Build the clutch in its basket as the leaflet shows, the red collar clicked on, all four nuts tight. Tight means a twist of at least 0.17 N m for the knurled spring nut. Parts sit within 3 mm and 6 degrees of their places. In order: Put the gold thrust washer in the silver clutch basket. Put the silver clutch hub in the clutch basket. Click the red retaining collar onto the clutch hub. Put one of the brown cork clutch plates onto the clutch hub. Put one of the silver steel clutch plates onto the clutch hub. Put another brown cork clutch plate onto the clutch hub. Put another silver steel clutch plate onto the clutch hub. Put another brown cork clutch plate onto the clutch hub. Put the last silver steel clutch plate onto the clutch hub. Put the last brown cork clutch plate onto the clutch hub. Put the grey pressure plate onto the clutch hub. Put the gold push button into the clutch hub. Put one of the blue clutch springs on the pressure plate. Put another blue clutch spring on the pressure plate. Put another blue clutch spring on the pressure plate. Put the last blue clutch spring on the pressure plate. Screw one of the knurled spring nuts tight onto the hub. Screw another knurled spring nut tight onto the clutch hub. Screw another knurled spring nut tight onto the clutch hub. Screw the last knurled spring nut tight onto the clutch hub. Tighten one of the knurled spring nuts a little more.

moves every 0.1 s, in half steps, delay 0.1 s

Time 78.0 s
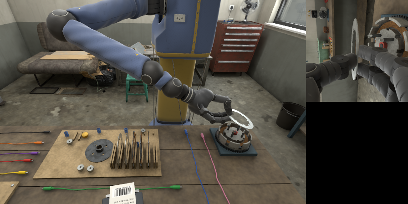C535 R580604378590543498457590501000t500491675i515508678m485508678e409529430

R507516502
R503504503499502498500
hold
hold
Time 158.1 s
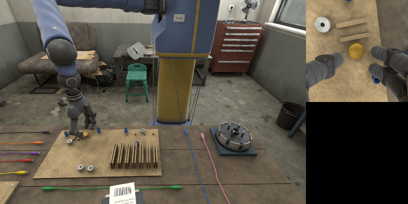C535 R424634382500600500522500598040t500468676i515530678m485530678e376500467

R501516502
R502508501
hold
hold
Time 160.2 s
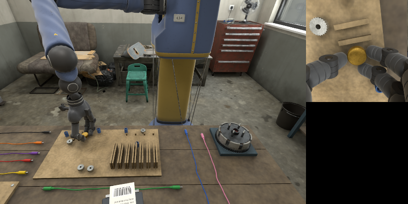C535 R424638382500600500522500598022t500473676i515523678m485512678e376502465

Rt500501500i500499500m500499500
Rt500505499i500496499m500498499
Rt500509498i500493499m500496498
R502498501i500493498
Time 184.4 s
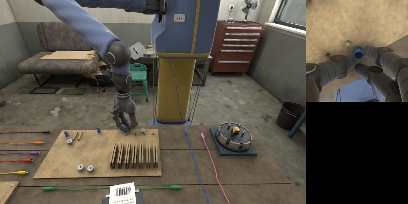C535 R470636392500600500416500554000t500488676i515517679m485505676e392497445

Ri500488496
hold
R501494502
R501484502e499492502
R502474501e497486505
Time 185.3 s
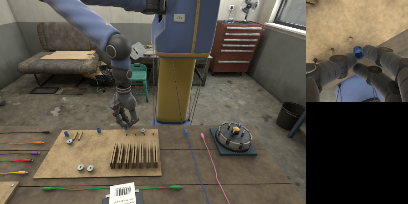C535 R472630392500600500416500554000t500488676i515517679m485504675e392493445

R586460496500490500500e544484457
R596462495500488500500e558484447
R600466496500488500500e564482446
R600470496500488500500e567484447
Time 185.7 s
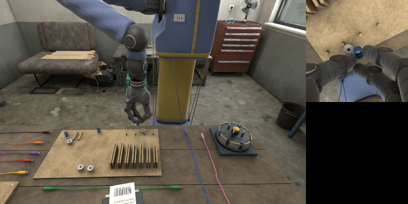C535 R489622391500600500413500548000t500488676i515517679m485504675e403488436

R602472495500486500500e572488445
R600472496500484500500e571488450
R602474495500484500500e578490450
R602476495500484500500e577490455
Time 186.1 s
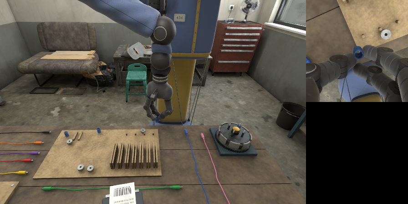C535 R511616390499600500408499539000t500488676i515517679m485504675e419484424

R602478495499484498500e578492458
R602478495499484498500e579490462
R602478495500484500500
R600480496500484500500t500507497i500487495
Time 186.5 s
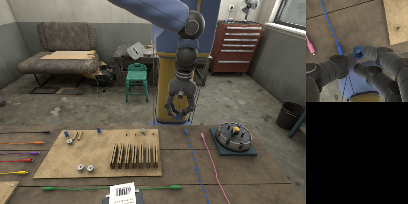C535 R533612389500600500404500527000t500488676i515517679m485504675e438481414

R604482495499484498500
R604482495499486498500
R603484497500486500500e593492475
R603486497500486500500
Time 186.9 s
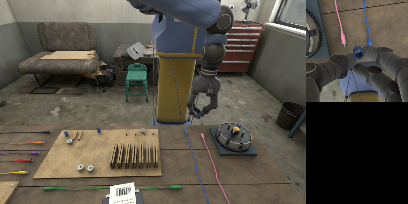C535 R556608387500600500401500516000t500488676i515517679m485504675e458479407

R602488495499488498500
R600492496499488498500
R588498497500490500500
R572506497498494501500
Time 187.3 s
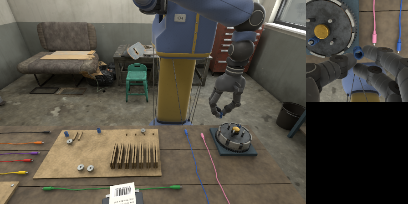C535 R578606386500600500400500505000t500488676i515517679m485504675e480478403

R543516499498498499500
R517520502
R504512501
hold
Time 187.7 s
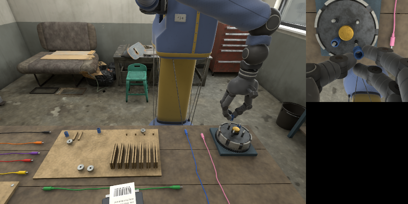C535 R589610386499600500400499503000t500488676i515517679m485504675e489482401

hold
R505500503497500503500
R505504505495500505500
R507508504492500508500
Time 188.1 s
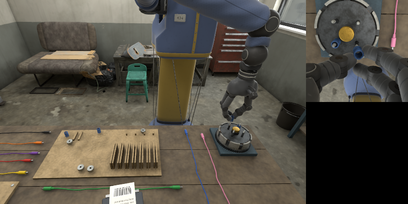C535 R589610386499600499400499503000t500488676i515517679m485504675e491482401

R507510504490500511500
R505512505494500508500t500506498
R502514501
R501516502e508510498
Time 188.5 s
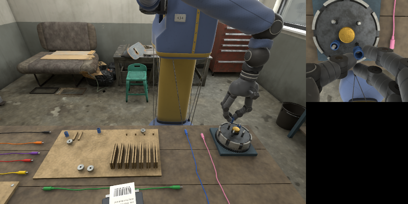C535 R590613386493600494400493503000t500488676i515517679m485504675e498481401

R501518502
R501518502
R501518504
R503518503
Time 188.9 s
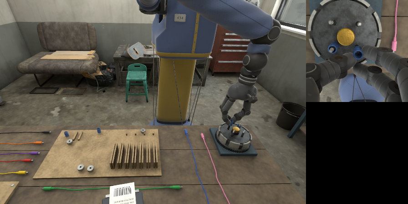C535 R589617386493600494400493503000t500488677i515516679m485504675e499483401

R502518501
R502514501498500501500
R502512501
hold
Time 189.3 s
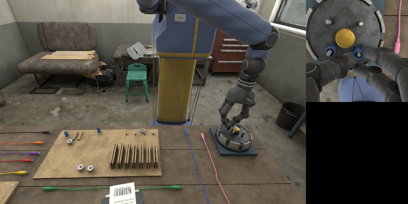C535 R590621386493600493400493503000t500488677i515516679m485504675e499486400

hold
R501498502
hold
hold
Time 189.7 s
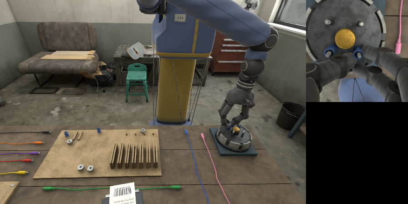C535 R589622386493599493400493503000t500488677i515516679m485504675e500487400

R502500501t500505498i500490496
Rt500502499i500497499
Rt500499500i500501500m500501500
Rt500498500i500502500m500503500
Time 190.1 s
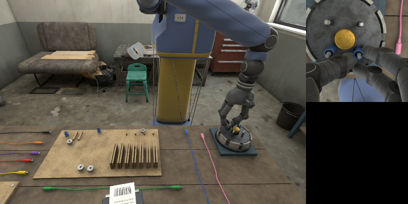C535 R589623386493599493400493503001t500487677i515517679m485504675e500487400

Rt500497500i500503500m500504500
R503492503t500496500i500504500m500505501
R503476503t500492500i500506500m500511502
R499460502i500503499m500511502
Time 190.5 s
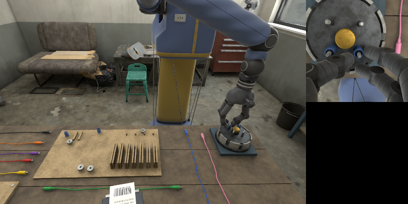C535 R590622386493599493400493503009t500483677i515521679m485509675e500487400

R488448503501502502500i500500499m500510502
R474444503501506502500
R445454502500516500500
R418464503499526498500i500499500e429456515
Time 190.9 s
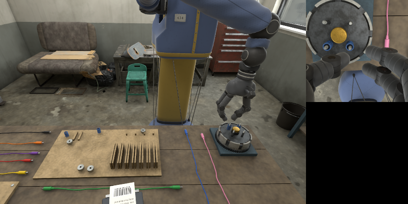C535 R585611386492599493400493507021t500477677i515522678m485519678e495480401

R402476504499534498500m500501500e425446520
R400484504498536501500e418470518
R398490505498538501500e405498515
R397496503500542500500e405504517
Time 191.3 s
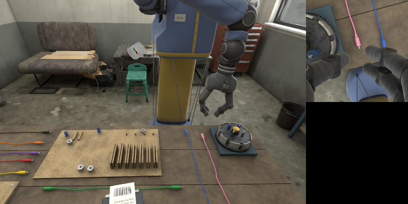C535 R563607387492599493405494532021t500477677i515521678m485520678e477471405

R395500503500544500500
R398500505500544500500
R396502505498546499500
R398504505498548499500
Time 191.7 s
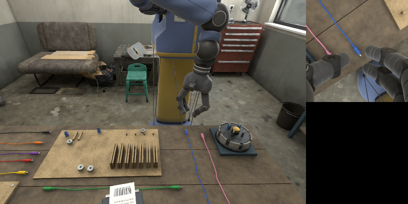C535 R539607387491600496422496562021t500477677i515521678m485520678e455472410

R398506505499550498500e408518535
R397506503499550498500e409514541
R397508503498550499500e409518545
R398508505498550499500e408522550
